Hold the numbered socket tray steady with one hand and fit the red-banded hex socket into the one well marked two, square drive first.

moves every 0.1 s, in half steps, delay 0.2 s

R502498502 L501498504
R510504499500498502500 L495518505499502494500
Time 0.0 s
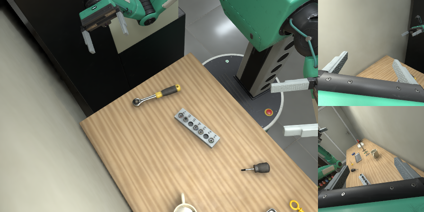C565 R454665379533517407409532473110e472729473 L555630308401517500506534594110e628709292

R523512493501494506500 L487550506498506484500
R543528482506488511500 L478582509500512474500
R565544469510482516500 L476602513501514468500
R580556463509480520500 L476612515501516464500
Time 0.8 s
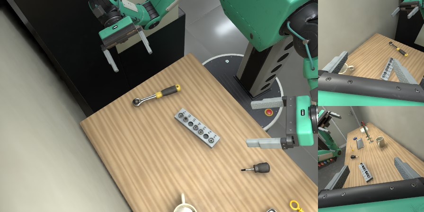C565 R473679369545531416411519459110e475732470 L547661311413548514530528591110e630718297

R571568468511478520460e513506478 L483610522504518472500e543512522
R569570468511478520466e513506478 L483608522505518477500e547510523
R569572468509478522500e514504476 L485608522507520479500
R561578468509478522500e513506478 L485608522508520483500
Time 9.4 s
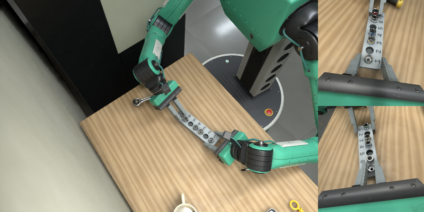C565 R510735348556565448432500427017e488740459 L534739327447569549568500574049e643743323

R500476502
R500470502
R502468502e498492488
R502472502
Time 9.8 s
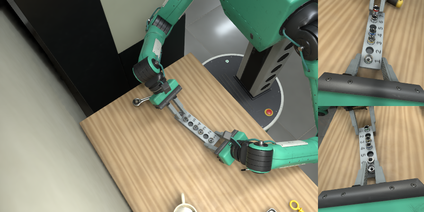C565 R510732348556565449432500427017e487739458 L534739327447569549568500573049e643743323

R502478502
R499486504
hold
R500498502
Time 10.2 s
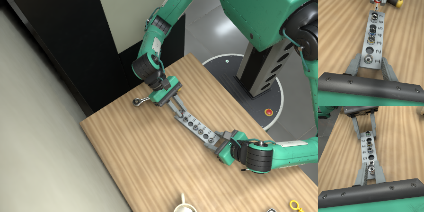C565 R510727348556565449432500427017e486737456 L534739327447569549568500573049e643743323

hold
R502498500
R513496492
R525496479
R544494462
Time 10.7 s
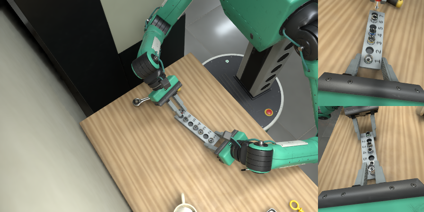C565 R510726348556565449432500427017e486737456 L534739327447569549568500573049e643743323

R560492450
R569494443e535494442
R565498445e538496445
R551500457
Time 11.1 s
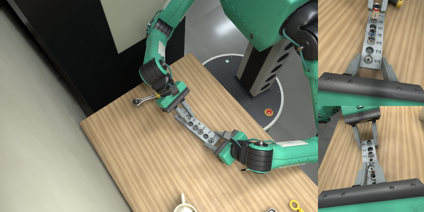C565 R518726340556565449432500426017e488735449 L534739327447569549568500574049e643743323

R535500471
R523504481
R518508486
R511514494
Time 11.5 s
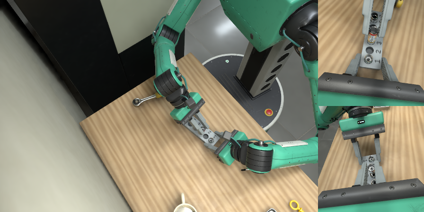C565 R529726330556565449432500426017e494734439 L534739327447569549568500574049e643743323

R506518499
R502514502
hold
hold
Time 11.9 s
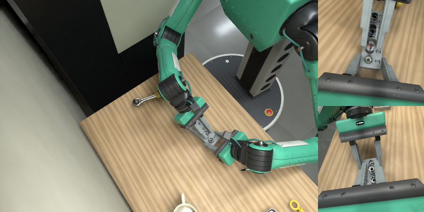C565 R532729327556565449432500427017e496735439 L534739327447569549568500574049e643743323

hold
R502500502
R502506502
R500508502
R500508502
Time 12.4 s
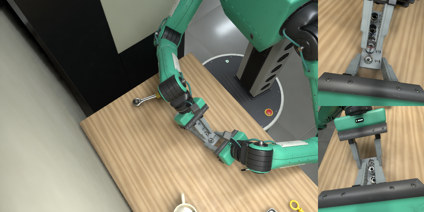C565 R532730327556565449432500427017e496735439 L534739327447569549568500574049e643743323

R502510502
R502514502
R500516502
R500516502
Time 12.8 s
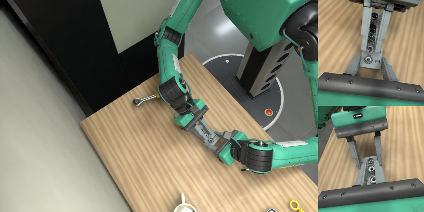C565 R532732327556565449432500427017e497736440 L534739327447569549568500574049e643743323

hold
R502504502
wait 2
R502504502500500500515
hold
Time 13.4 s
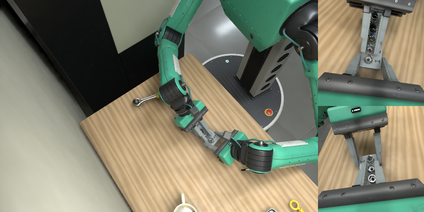C565 R532735327556565448432500427017e497737441 L534739327447569549568500574049e643743323

hold
hold
R500496502
R499480504e501494492
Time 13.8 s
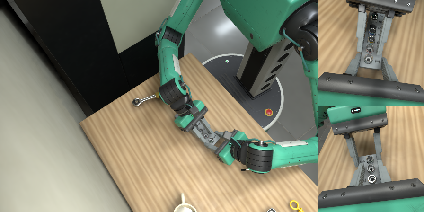C565 R532735327556565448432500427032e497737441 L534739327447569549568500573049e643743323

R497456506e496486487
R492434511e486478486
R486424516e478472487 L502498502500500500521
R481422521e475470488
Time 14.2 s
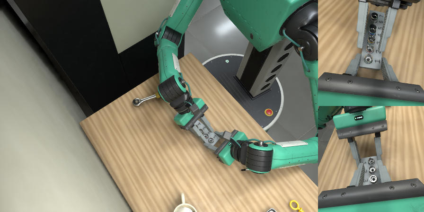C565 R531729328556565448432500427032e497736439 L534739326447569549568500573049e643743323

R476424525e473470492
R474428527e473470494
R477438523e477474495 L502482502
R483458518e484482496 L502454500
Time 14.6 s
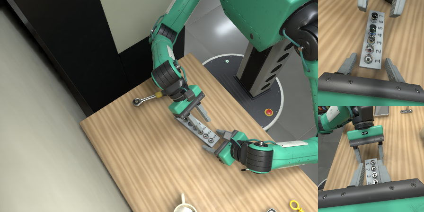C565 R527714332556565448432500427032e492730438 L534739326447569549568500573070e643743323

R492476513 L509428495
L516412488
L520418485
L518434484
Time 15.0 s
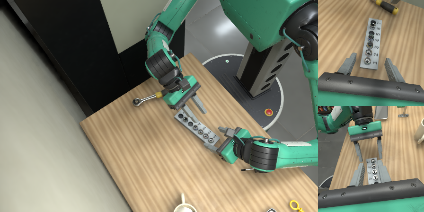C565 R523706335556565448432500427032e488726437 L536728325447569549568500574070e641740319

L514458490
L507480497
hold
L502498502
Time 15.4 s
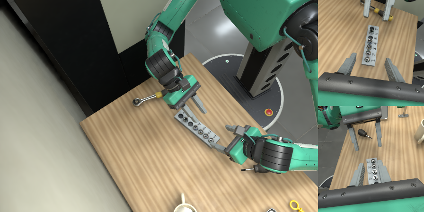C565 R524706335556565448432500427032e488726437 L539716322447569549568501573070e640734312

hold
hold
hold
hold
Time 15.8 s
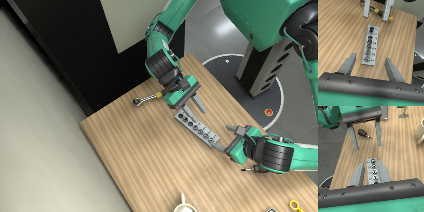C565 R524706335556565448432500427032e488726437 L539716322447569549568500573070e640734312

hold
hold
hold
hold
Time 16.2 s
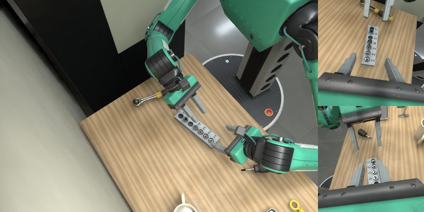C565 R524706335556565448432500427032e488726437 L539716322447569549568500573070e640734312

done
